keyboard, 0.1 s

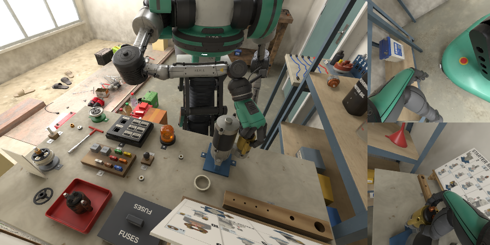R 220 429 377, 1 100 -1, 46 -2 -89, 44, tips 16 16 125, 25 74 125, 7 75 125, -10 42 56, -22 42 51. L 430 958 795, -1 88 48, -4 -48 88, 96, tips 15 12 123, 21 -106 124, 4 -106 125, -13 -107 122, -28 -104 102. Base. Camera 1447, 1 70 72, 100 -1 0

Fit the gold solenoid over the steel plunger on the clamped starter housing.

R> x15
